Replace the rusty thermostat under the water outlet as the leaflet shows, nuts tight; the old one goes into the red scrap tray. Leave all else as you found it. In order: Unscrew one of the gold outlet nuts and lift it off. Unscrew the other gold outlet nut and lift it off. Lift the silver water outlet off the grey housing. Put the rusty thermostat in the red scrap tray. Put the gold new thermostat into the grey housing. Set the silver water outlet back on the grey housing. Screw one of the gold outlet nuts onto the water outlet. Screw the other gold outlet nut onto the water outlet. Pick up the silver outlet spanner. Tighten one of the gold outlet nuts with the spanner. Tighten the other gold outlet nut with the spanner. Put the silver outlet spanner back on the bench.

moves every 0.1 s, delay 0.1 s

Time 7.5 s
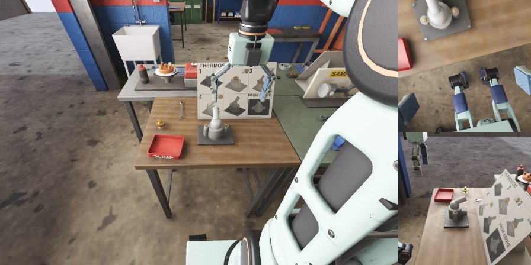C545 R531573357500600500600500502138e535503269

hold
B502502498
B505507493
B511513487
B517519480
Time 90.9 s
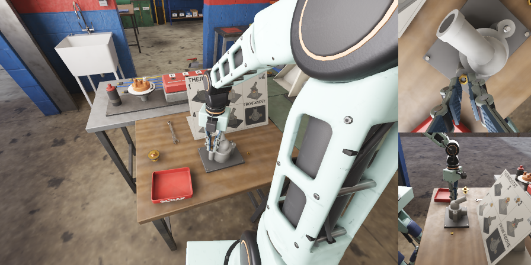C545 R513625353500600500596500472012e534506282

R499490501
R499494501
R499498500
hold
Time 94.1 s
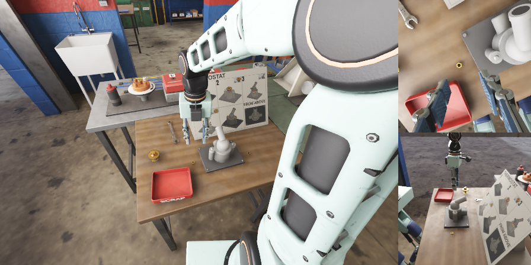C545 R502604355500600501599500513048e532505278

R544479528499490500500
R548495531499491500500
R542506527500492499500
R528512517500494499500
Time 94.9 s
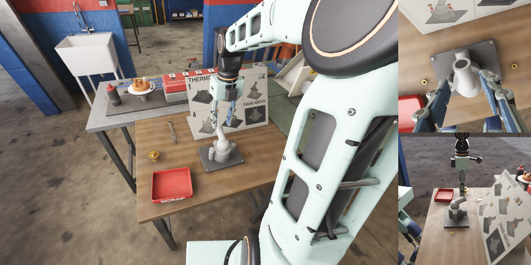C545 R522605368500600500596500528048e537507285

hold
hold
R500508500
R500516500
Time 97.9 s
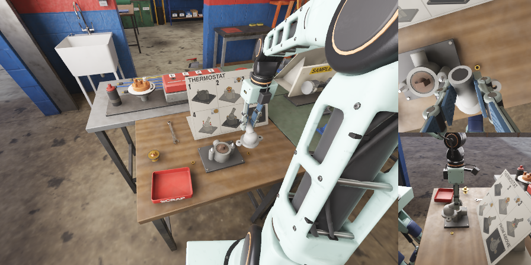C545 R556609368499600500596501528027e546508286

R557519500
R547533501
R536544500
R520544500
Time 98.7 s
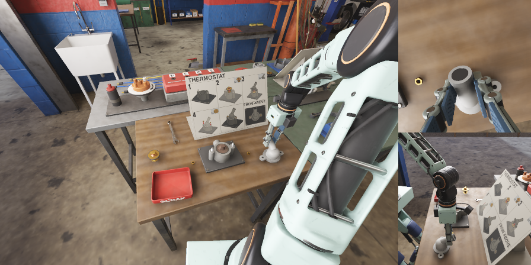C545 R579635369500600500596500528027e558516298

hold
hold
R500500500500500500520
hold
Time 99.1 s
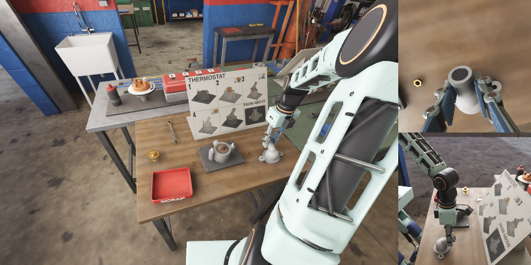C545 R579635369500600500596500528034e558517299

hold
hold
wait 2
R500496500
R500488500
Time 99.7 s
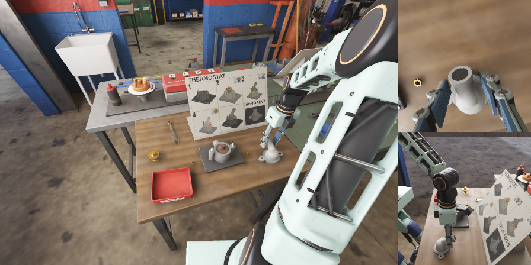C545 R579635369500600500596500528048e558516298

R500479500
R500473500
R495469499500492500480
R487466498500477500500
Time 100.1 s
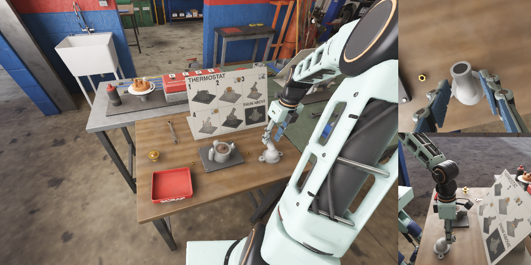C545 R578624368500600500595500532048e555513293

R474468496499464500500
R459476493499458500500
R450485491500458501500
R446491490500460501500
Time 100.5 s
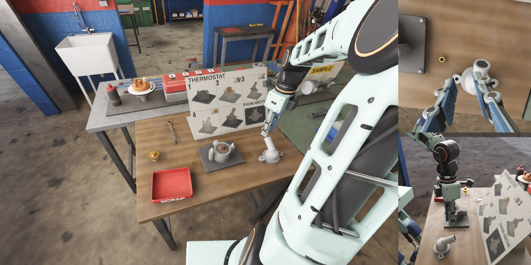C545 R565613366500600500566499575028e549508285

R446495490499463500500
R444498491499463500500
R447501491499464501500
R449503491500465501500
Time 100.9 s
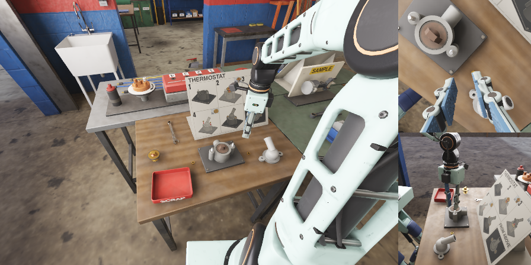C545 R538611361501600500508500600028e543506281

R458504493500470501500
R472505495500478501500
R486505497500487501500
R495503499
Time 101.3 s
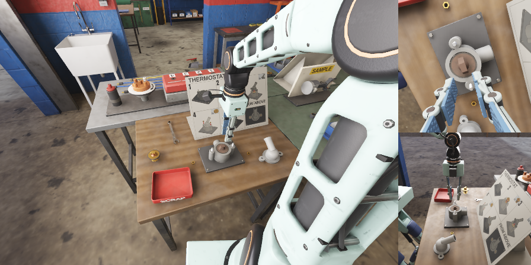C545 R526613359500600500474500597028e541506280

hold
R500500501500500500500
hold
hold
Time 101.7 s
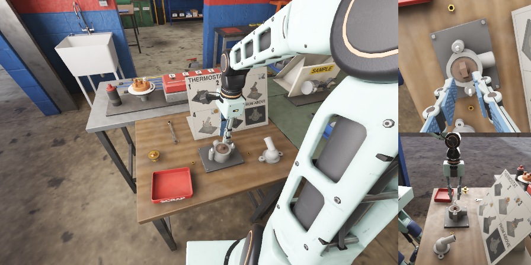C545 R525614359500600500472500596028e541506281

R501508500
R501516500
R500525500
R500529499
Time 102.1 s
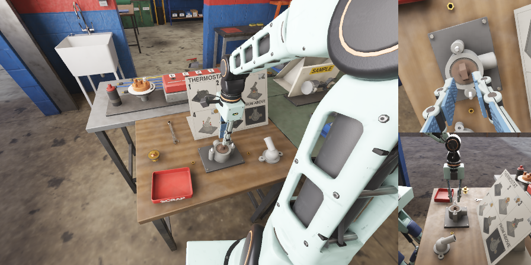C545 R525620359500600500472500596028e542507284

R500523499
R500514500500500500500
R500506500
hold
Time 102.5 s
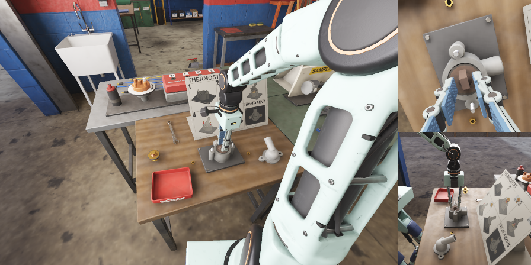C545 R525628359500600500472500596028e543509288

hold
R500500500500500500472
hold
hold
hold
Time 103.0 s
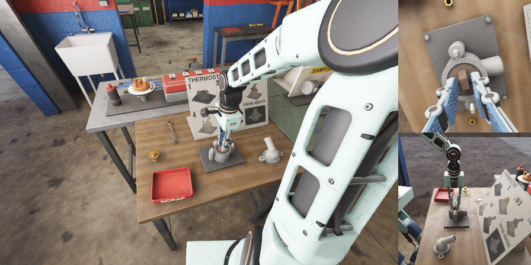C545 R525628359500600500472500596012e543509288

hold
hold
hold
hold
R500493500
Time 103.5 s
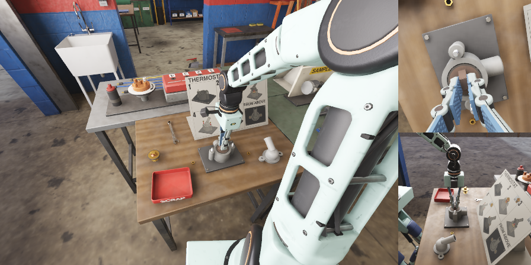C545 R525628359500600500472500596011e543509288

R500485500
R500478500
R498474498
R487471491500503500500
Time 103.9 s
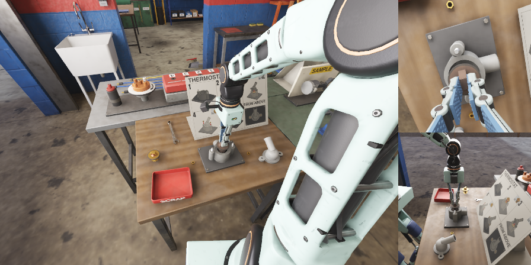C545 R524617358500600500473500596011e541507283

R473471482500506500500
R459478473500507500500
R451487467499507500500
R448495465499506500500
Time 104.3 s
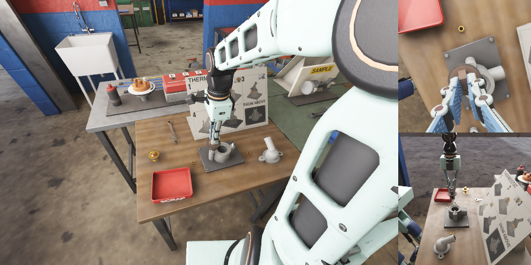C545 R506609345501600500483500598011e534504271

R447499465499506501500
R447504465499506501500
R448510466500507501500
R453522469500507501500
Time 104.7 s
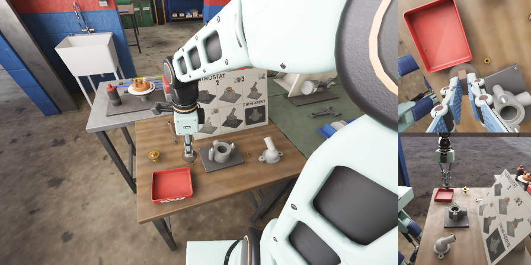C545 R486611332501600501491499600011e530503266

R461530473499507501500
R476530484499506501500e501505528
R489525493
R497514498
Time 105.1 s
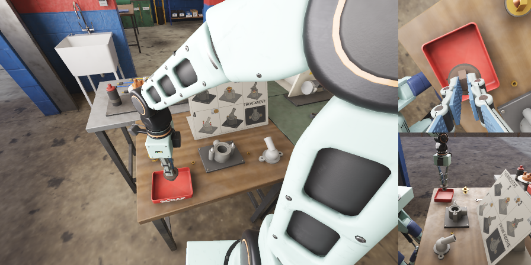C545 R474623324500600500499500600011e530505276

R500504500500501501500
hold
hold
hold
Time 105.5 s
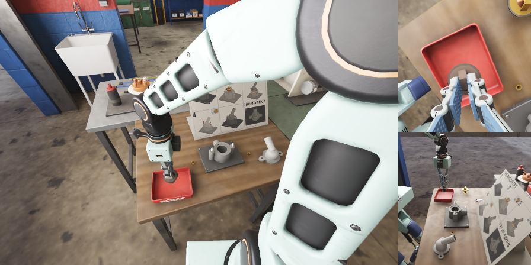C545 R474624324500600500500500600011e530505277

R500500500
R500504500
R500510499
R500516499
R500520499
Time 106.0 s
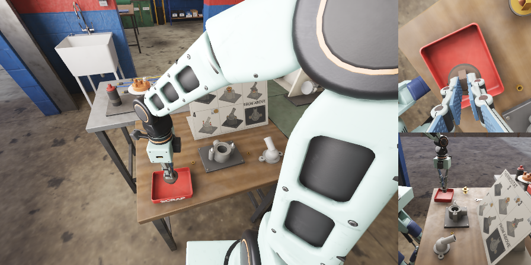C545 R474628324500600500500500600011e530506280

R500519499
R500514499
R500507500
R500502500
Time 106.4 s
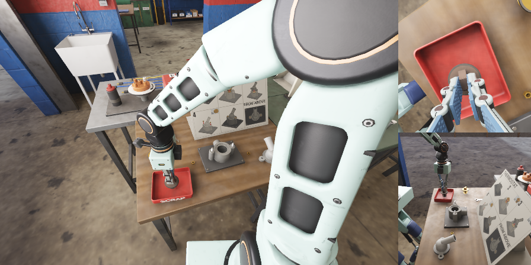C545 R474635323500600500500500600011e529507285

hold
R500500500
hold
R500500500500500499517
hold
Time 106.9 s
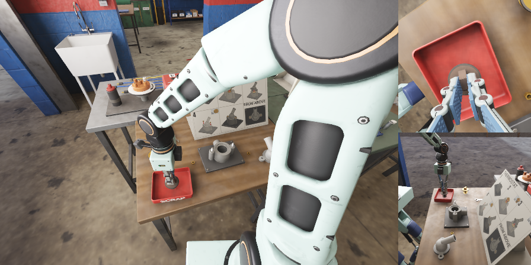C545 R474635323500600500500500600011e529508286

hold
hold
hold
hold
R500497500
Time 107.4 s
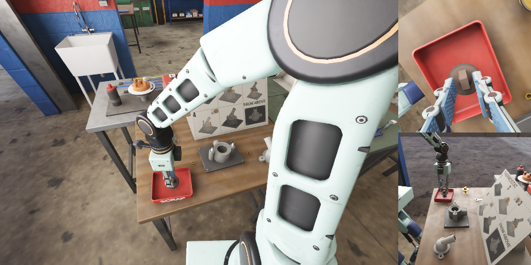C545 R474635323501600500500500600028e529508286

R500491500
R494485508500502500500
R484480523500507500500
R474481536500510500500
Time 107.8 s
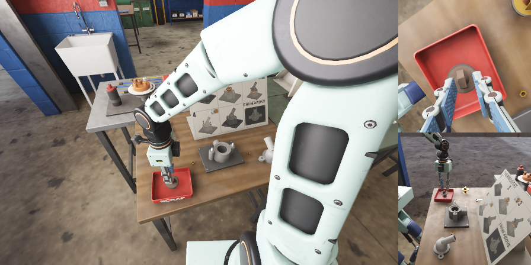C545 R471629328500600500505500600028e529508286

R469485544500511500500
R466489547500511500500
R466493548500511500500
R471495541501509500500
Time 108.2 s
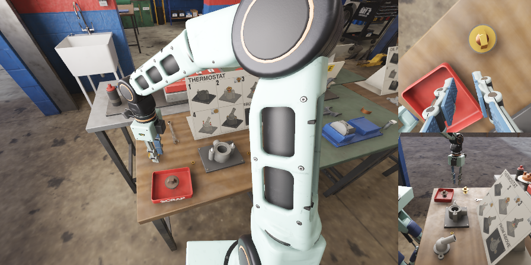C545 R455623350501600499523501597028e522516303

R480497528501506501500
R488498516501504501500
hold
R499500501
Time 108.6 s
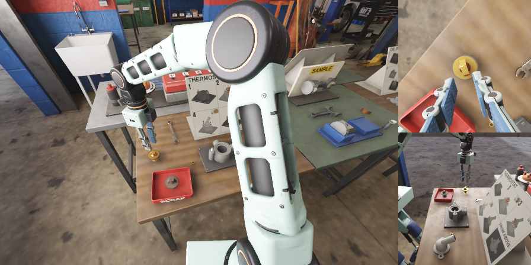C545 R451622356500600499528501596028e518521309

hold
hold
R499507500501499500500
R498516501501497500500
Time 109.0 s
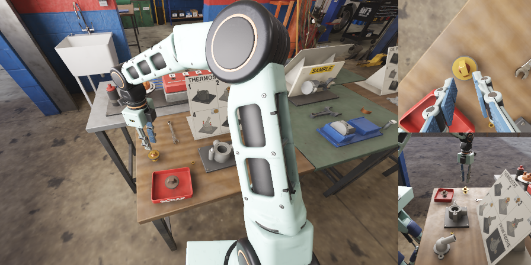C545 R451623356500600500527500596028e517521309

R498525501
R499529501500498500500
R500523500
R500514499
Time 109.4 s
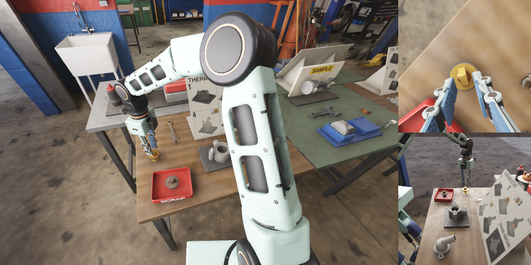C545 R450635356500600500524500597028e516525313

R500506499
hold
hold
R500500500500500500472
hold
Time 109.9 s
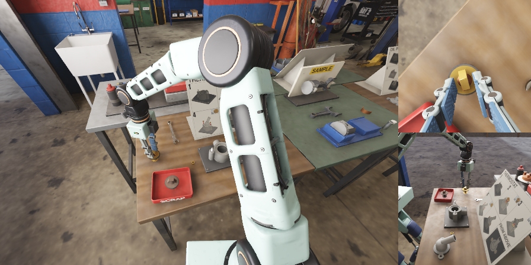C545 R450636356500600501524499597028e515525314

hold
hold
hold
hold
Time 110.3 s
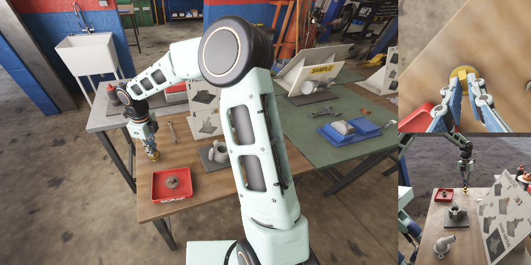C545 R450636356500600500524499597011e515525314

hold
hold
R500495500
R501487500
R506470501500496500500
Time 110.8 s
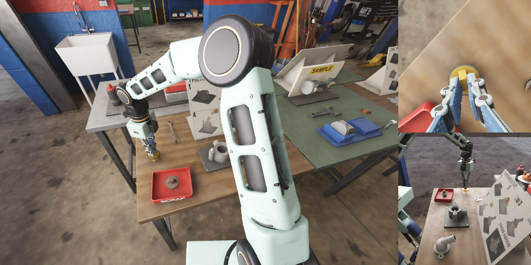C545 R450633356500600500524499597011e516524313

R513455501500492500500e519485486
R528451501499489500500
R543457501499487500500
R555470501499488500500
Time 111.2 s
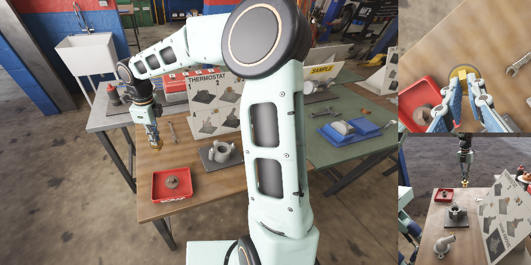C545 R465612357499600501506499600011e527516304

R561481501499489500500
R564490502499489499500
R565495502499489499500
R565499501499490499500
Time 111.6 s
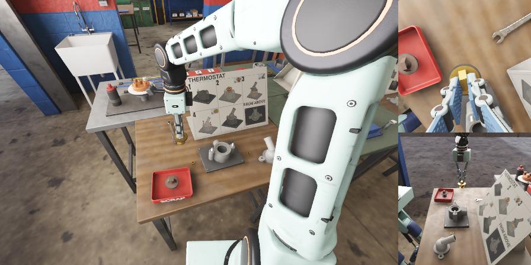C545 R493608358499600500490500599011e538509290

R565501501500491499500
R565502501500490499500
R561504501500490499500
R546506501500493499500
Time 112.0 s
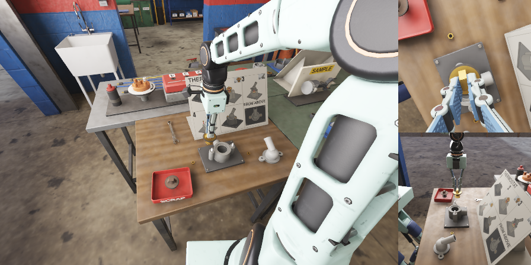C545 R520610358499600500476499597011e542506281

R529507500500495499500
R513504500
hold
hold
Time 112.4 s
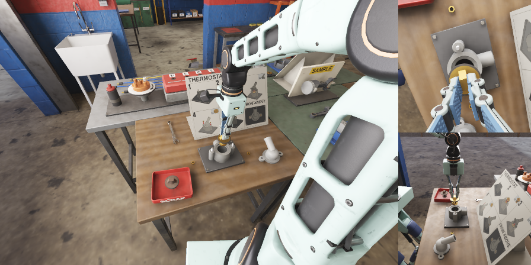C545 R525611358500600500473500596011e543506280

hold
R500508500
R500517500
R500524500
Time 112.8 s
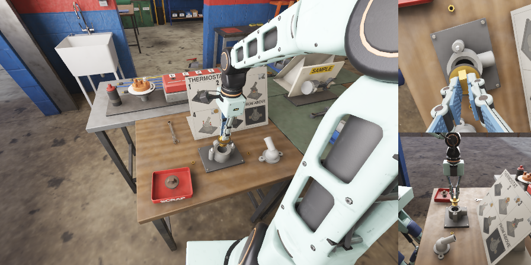C545 R525616358500600500473500596011e544507282

R499526500
R500524500500499500500
R500518500
R500513500
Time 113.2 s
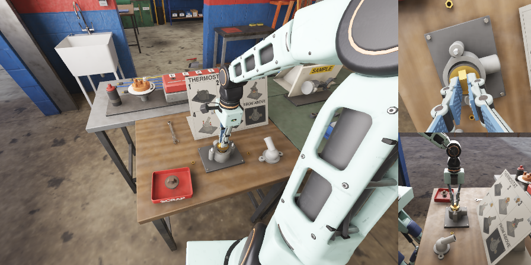C545 R525625359500600500472500596011e547509287

R500509500
hold
hold
R500501500500500500517
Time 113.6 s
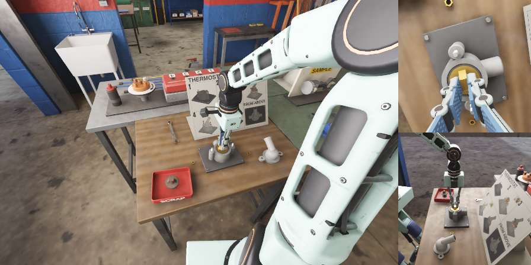C545 R525628359500600500472500596011e547509289

hold
hold
hold
R500499500
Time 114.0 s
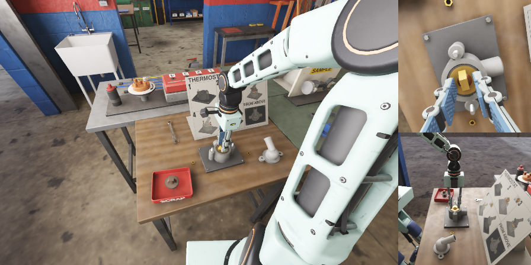C545 R525628359500600500472500596028e547509289

R500494500
R503488501500504500520
R518482503500520500500
R536479506500537500500
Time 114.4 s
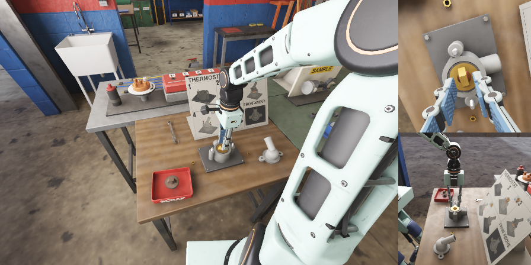C545 R528623359500600500485500599035e547508286

R550484509500545500500
R559491511500548500500e513503501
R562497512500547500500
R564499511500546500500
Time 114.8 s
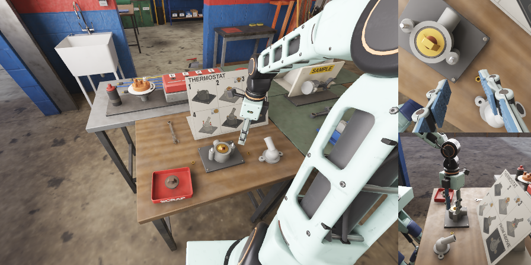C545 R552618364500600500553500585048e551509285

R561500511500545500500
R557502510500543499500
R543506507500535499500
R525507505500524499500
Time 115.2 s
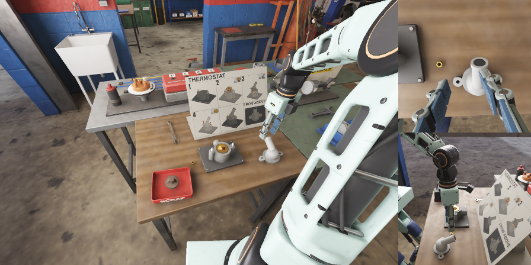C545 R577619368499600500594501534048e558512290

R511504503500512499500
R503502501
hold
hold
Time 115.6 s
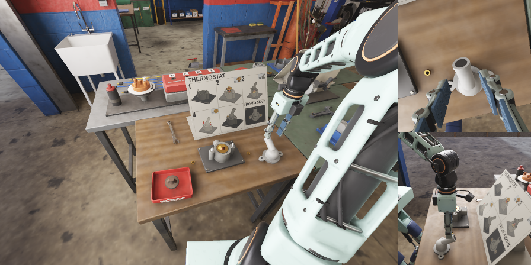C545 R579620369499600500596501528048e559513292

R500508500
R500517500
R500527500
R499531501
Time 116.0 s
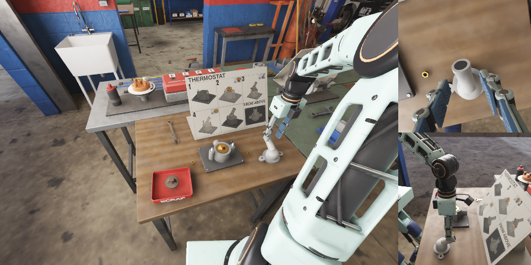C545 R579627369500600500596500528048e560515294

R499525500
R500516500
hold
R500502499
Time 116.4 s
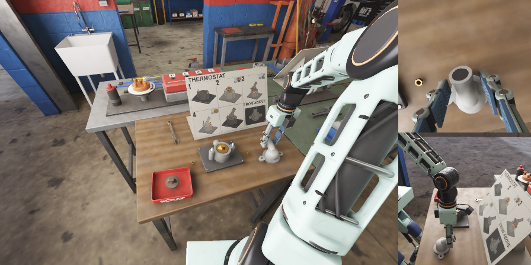C545 R579635369500600500596500528048e562517297

hold
R500500500500500500460
R500500501500500500460
R500500500500500500460
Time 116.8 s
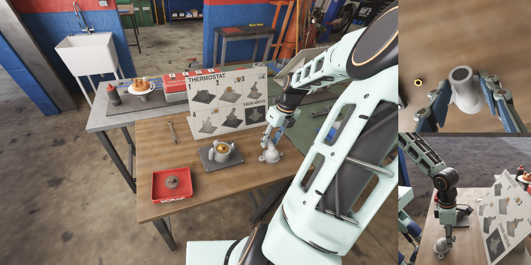C545 R579635369500600500596500528029e562517297

R500500500500500500465
hold
hold
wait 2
R500495500
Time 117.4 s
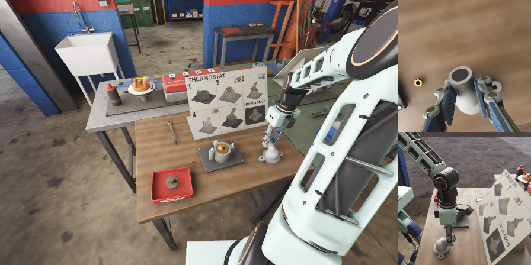C545 R579635369500600500596500528027e562517297

R500487500
R496470500
R490454500
R476449500
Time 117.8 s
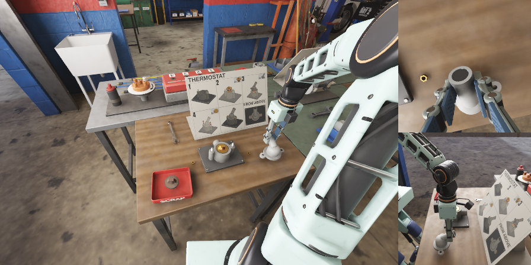C545 R577623369500600500596500528027e558513292

R462454500
R450468500
R442480499
R437490499500500500500
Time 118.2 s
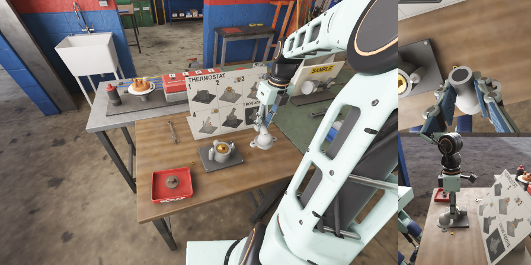C545 R553608368500600500596500528027e548509286

R437496499
R438501500e490499503
R441503500
R456505499
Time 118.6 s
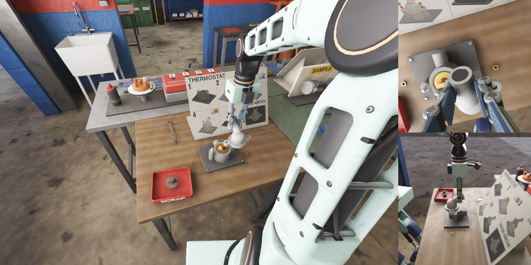C545 R530608368501600500596499528027e542508286

R473507499
R488505500
hold
R500499500
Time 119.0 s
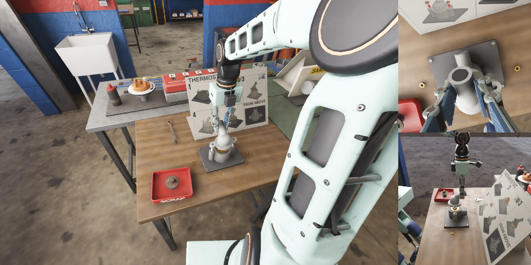C545 R522610368500600500596500528027e541508288

hold
R500500500
R501505500
R501511500
R500513500
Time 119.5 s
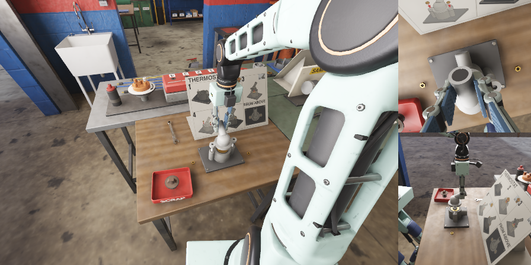C545 R522612368500600500596500528027e541509289

R500511500
R500511500
R500511500
R500507499
